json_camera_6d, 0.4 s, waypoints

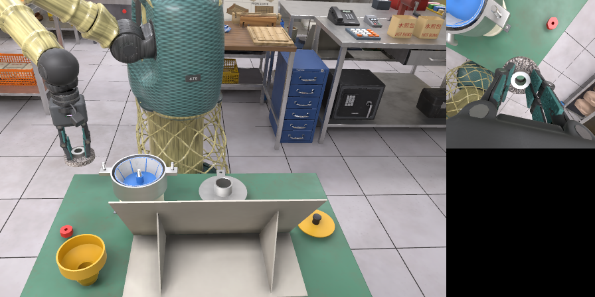R -394 0 943, -5 82 57, -94 16 -31, 33. Camera 728, 5 -82 -57
{"arm": {"position": [-0.394, 0.000, 0.943], "rotation": [0.341, 0.551, -0.762, -0.939, 0.157, -0.307], "gripper": 0.033}}

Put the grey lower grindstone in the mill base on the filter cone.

{"arm": {"position": [-0.312, -0.046, 0.881], "rotation": [0.340, 0.556, -0.759, -0.939, 0.155, -0.308], "gripper": 0.000}}
